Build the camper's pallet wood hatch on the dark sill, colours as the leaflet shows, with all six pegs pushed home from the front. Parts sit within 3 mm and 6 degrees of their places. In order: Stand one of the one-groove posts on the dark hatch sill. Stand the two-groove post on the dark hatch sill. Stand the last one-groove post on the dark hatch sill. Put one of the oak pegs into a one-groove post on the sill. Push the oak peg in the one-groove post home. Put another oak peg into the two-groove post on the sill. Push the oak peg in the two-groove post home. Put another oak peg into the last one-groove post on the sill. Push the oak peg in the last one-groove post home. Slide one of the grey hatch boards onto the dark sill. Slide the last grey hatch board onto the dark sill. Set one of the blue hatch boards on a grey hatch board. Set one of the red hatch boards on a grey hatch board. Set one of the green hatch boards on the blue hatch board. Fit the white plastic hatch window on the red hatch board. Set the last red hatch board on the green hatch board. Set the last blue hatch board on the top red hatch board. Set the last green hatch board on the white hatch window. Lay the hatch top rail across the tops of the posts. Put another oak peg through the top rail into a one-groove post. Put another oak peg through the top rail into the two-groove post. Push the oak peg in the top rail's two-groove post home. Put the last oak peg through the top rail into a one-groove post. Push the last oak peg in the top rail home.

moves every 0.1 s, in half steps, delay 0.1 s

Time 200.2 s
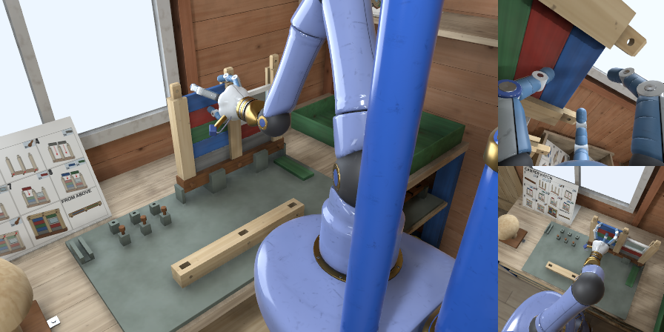C532 R470605510435505576493400501080t500451646i541524647m459524647e537527443

R519520493498492468500
R519524498498492461500
R516524497497490460500
R516524497495490460500
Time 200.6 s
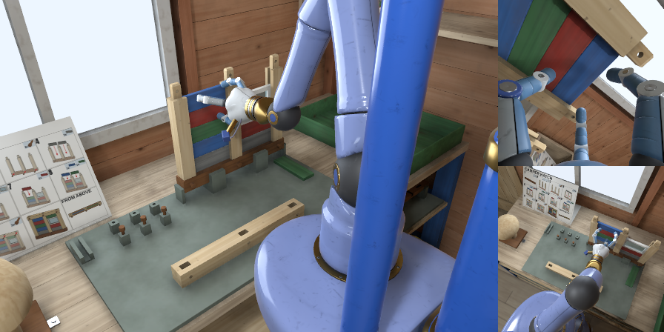C532 R474611508434523571468405501079t500453646i541524646m459524647e538523437

R517524499496492462500
R517524499498492461500
R516524497498492461500
R519524498497492460500
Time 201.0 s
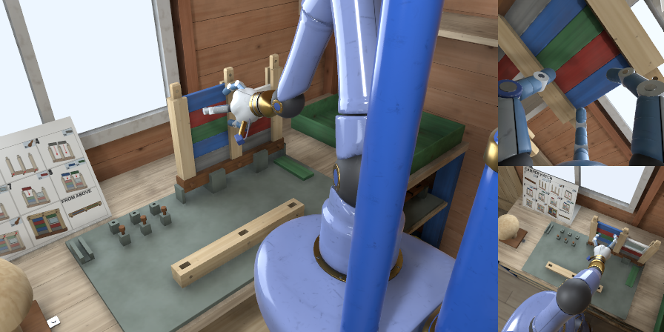C532 R477616508438540567446416500079t500453646i541524646m459524647e538520431

R520524500497492460500
R521526501497490460500
R524526504496490462500
R530528508496492462500
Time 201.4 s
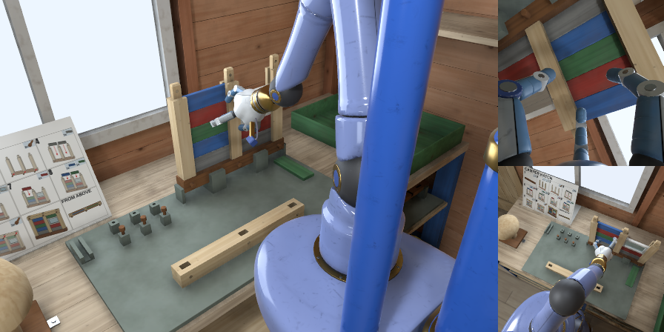C532 R482622508447558562425434497079t500453646i541524646m459524647e537518428

R536528510495492460500
R539530513493490461500
R546532518494490463500
R556534527494488463500
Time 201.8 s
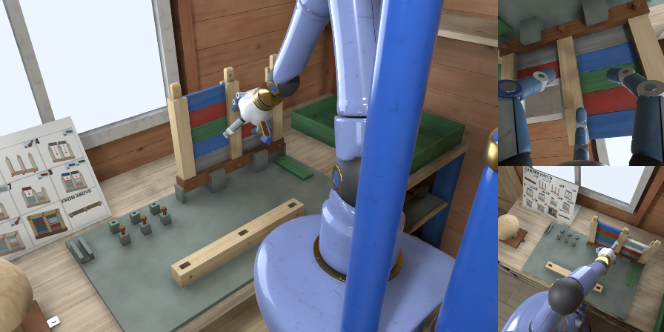C532 R491630511463574556409460492079t500453646i541524646m459524647e536519430

R564536534491486462500
R576540544488486464500
R583544550485486467500
R578548550484482470500e575550567
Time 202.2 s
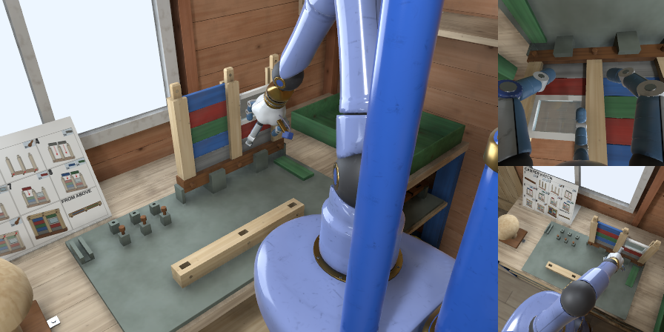C532 R505637517477585547403481485079t500453646i541524646m459524647e547525441

R568552546483478473500e561558564
R554556541480476476500
R544558539480476481500
R534560535479474483500
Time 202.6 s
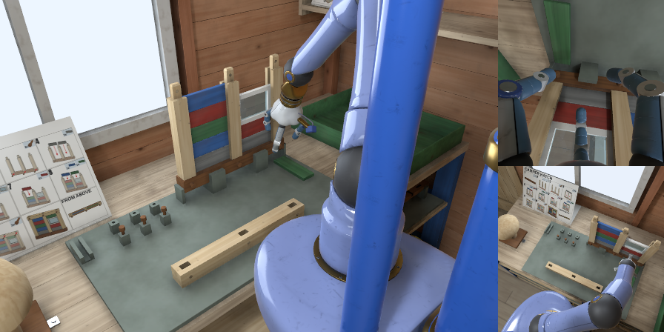C532 R520650527487595530405497469079t500453646i541524646m459524647e559539455

R523562531477474484500
R516562530477474484500
R513560527477474484500
R511556524480474485500
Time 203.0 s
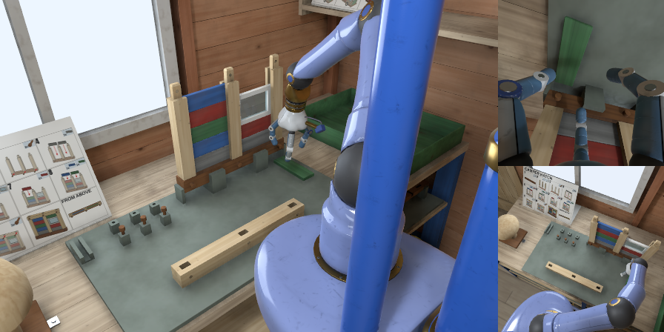C532 R524663533494599511413500451079t500453646i541524646m459524647e561557467

R509548520483478488500
R509536515490484492500
R507524510493490494500
R502512504
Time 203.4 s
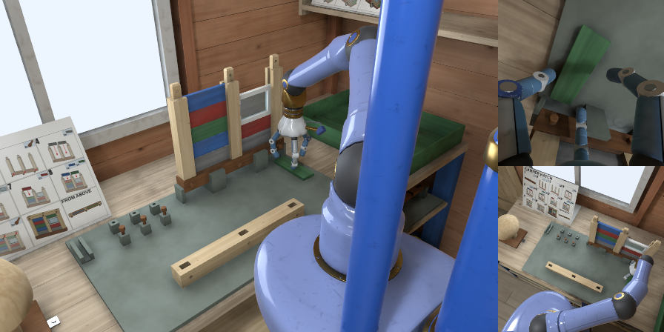C532 R526671536499600501419500441079t500453646i541524646m459524647e557569472

hold
hold
hold
R502512499499500498500
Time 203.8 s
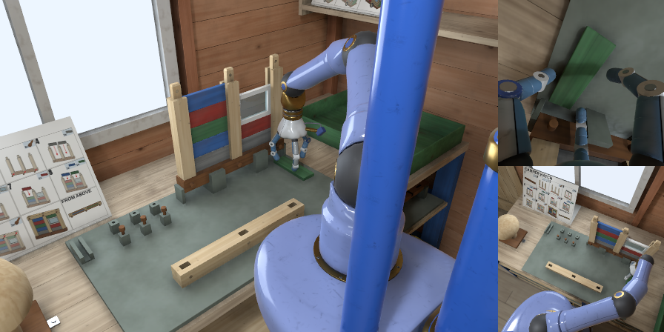C532 R526672536500600500420500440079t500453646i541524646m459524647e557569473

R501526497
R499532498
R497528499
R499518498
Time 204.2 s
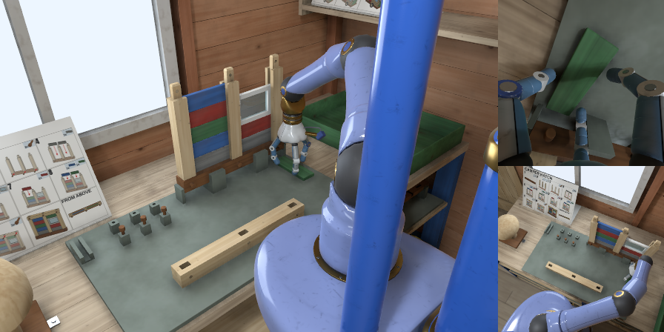C532 R526678536501600499420500440079t500453646i541524646m459524647e556573474

R500506500
hold
hold
Rt500510500i493496500m506496500
Rt500512500
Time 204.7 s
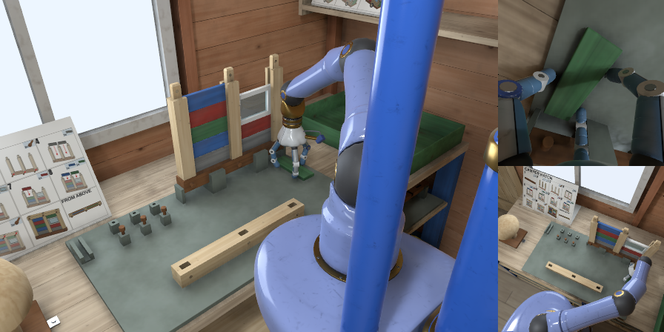C532 R526679536501600500420500440077t500454646i540523646m460523647e556573474

Rt500512500
Rt500508500i497498500m503498500
Rt500511499i496496500m504497499
Rt500512499i495494500m506495499
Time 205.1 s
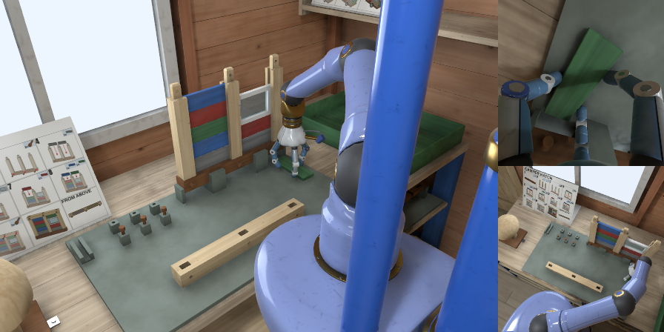C532 R526679536501600500420500440064t500463648i535522647m465523647e556573474

Rt500514498i494492500m507492499
Rt500515497i494489499m507490499
Rt500517495i494488498m506487498
Ri495487498
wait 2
R503486497
R505472491
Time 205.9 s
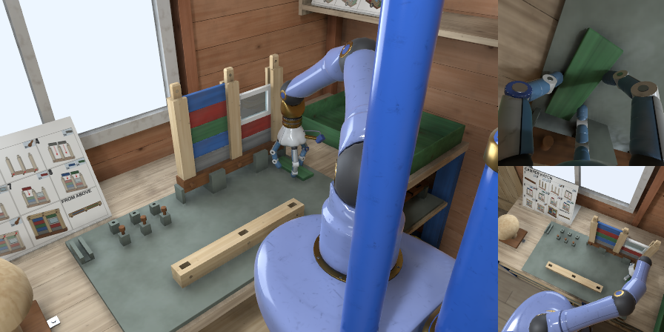C532 R526678535501600500420500440062t500463648i534521648m466522647e556572474

R503462479506508504500
R498460468513516509500
R496466458519522513500
R494472450520524515500
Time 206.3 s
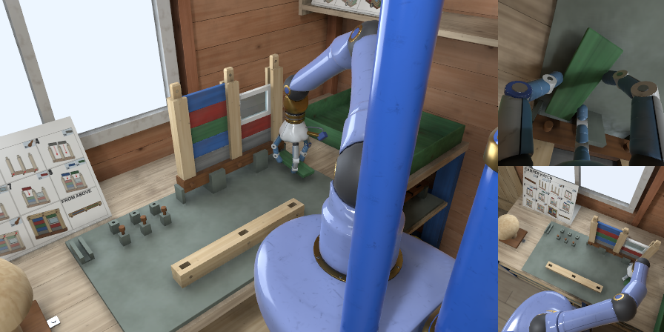C532 R526670528495599511413501450062t500463648i534521648m466522647e560559468

R493476446521526517500
R493476448521526517500
R492474451520526519500
R493472457519526522500
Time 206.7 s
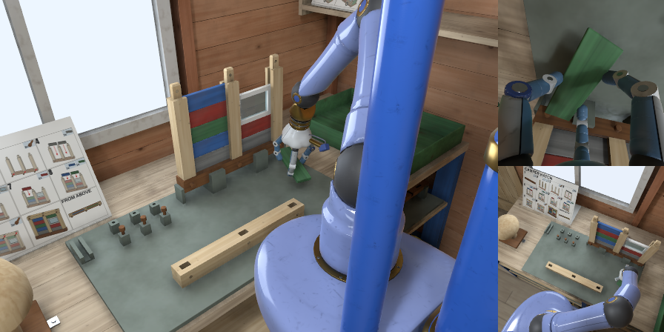C532 R524664518486595528405496468062t500463648i535521648m466522647e559543458

R495470465517526523500
R493468475515524524500
R492464482514522526500
R494464487513522529500
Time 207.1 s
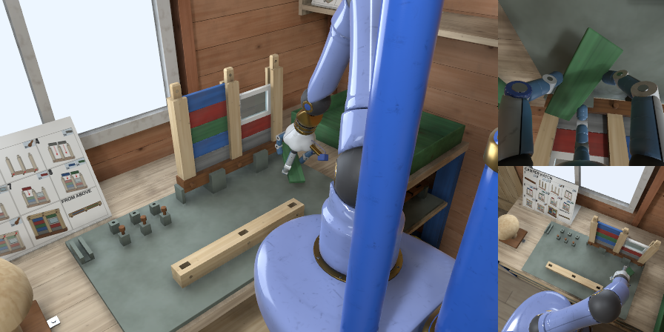C532 R523658514477588541403484482062t500463648i535521648m466522647e551532449

R495462494512520532500
R495462498511518533500
R497460503509518533500e533490480
R494460507509516533500e533494485
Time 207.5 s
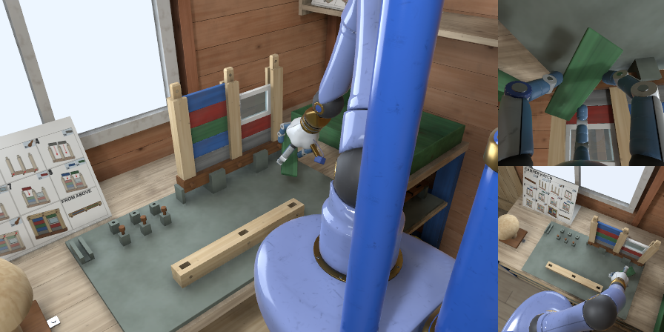C532 R521649514465578552407463494062t500463648i535521648m466522647e556529444

R493458508510516535500
R494456511508516536500
R495456513508514536500
R492456515508514536500
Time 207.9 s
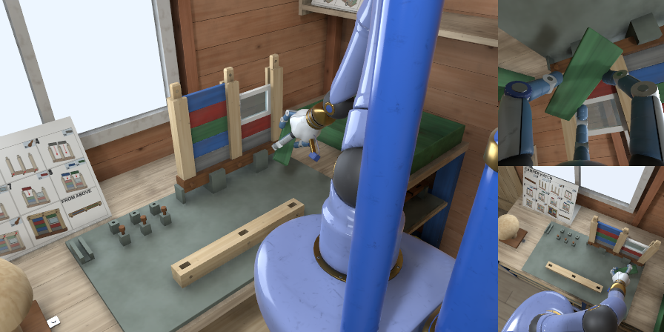C532 R520640516454564561419441501062t500463648i535521648m467522647e563528442

R488454517508514536500
R487450519508512536500
R488446521509512538500
R484446523507510539500
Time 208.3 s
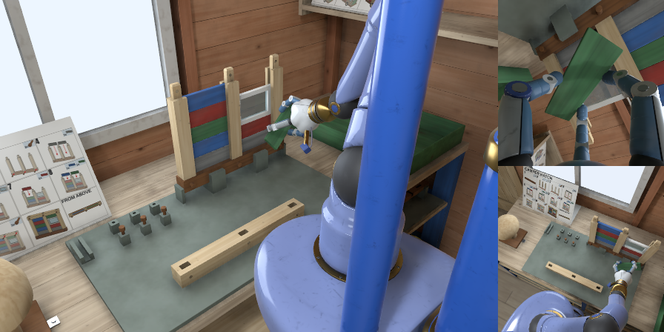C532 R517629521446547570438422505062t500463648i535521648m467522647e567529440

R480442524507508539500
R478440528507508539500
R475434531505506540500
R472432535505504540500
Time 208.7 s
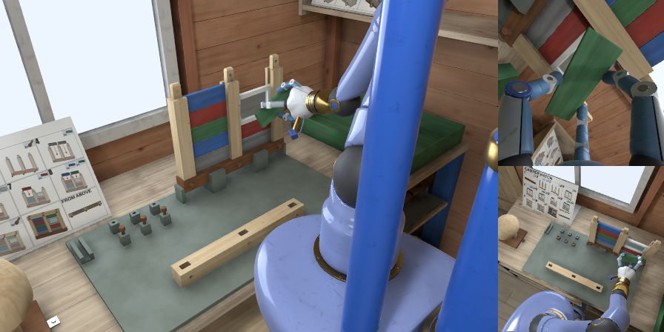C532 R512616527440528574462408504062t500463648i535521648m467522647e570530440

R470430536504504538500
R469430537504504538500e514514511
R471434533505502535500
R476444529505502531500
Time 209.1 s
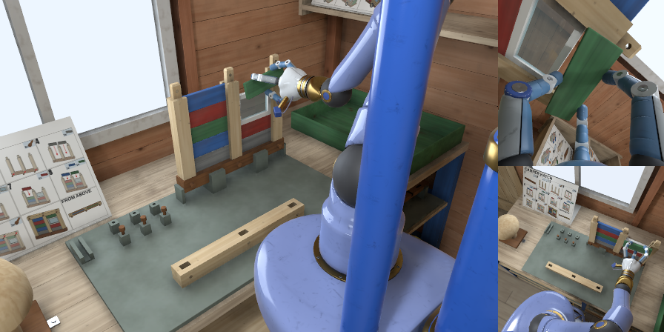C532 R505601534436510576488401502062t500463648i535521648m467522647e573533442

R481460522504502522500
R486472513502502514500
R495486504502500508500
hold
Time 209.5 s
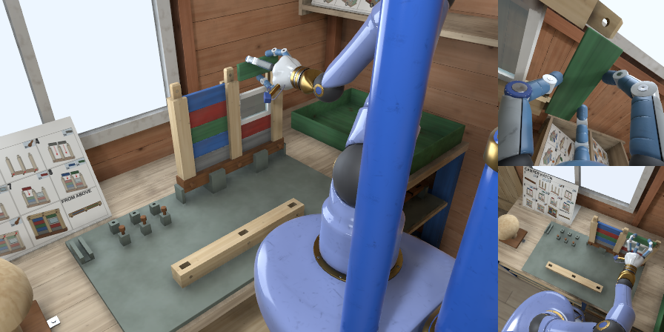C532 R502594537436501577500400501062t500463648i535521648m467522647e573534444

hold
hold
R494502505497500499500
R488502512
R485502516
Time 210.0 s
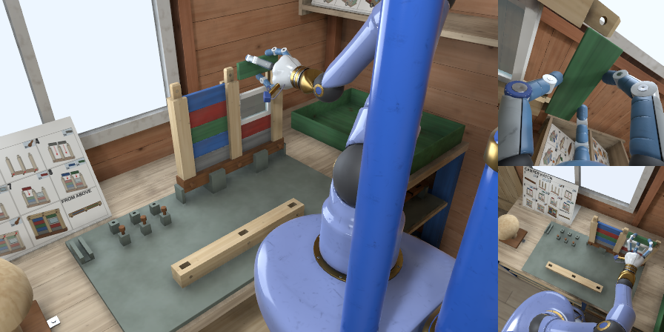C532 R502595538436501577500400502062t500463648i535521648m467522647e572534444

R487502515
R489502514
R488500512
hold
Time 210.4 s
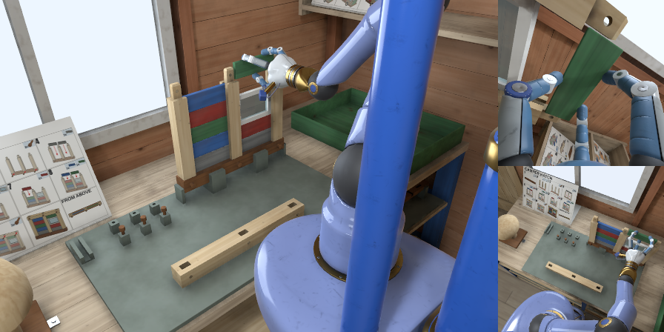C532 R499595541436502577500400502062t500463648i535521648m467522647e571536447

R499500503499502498500
R500504500
R500510500
R500514500
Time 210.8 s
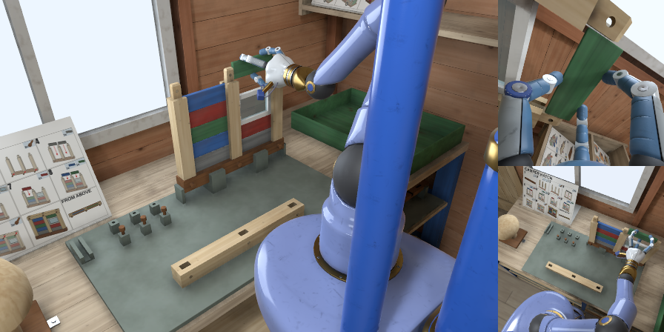C532 R498596542437502578499400502062t500463648i535521648m467522647e571536448

R500512500
hold
R500502500
hold
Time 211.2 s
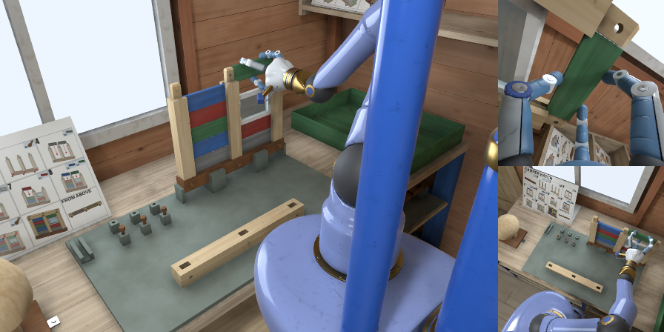C532 R498598542437502578499400502062t500463648i535521648m467522647e571537449

hold
R500508500
R500516500498498501500
R500520500
R502518499
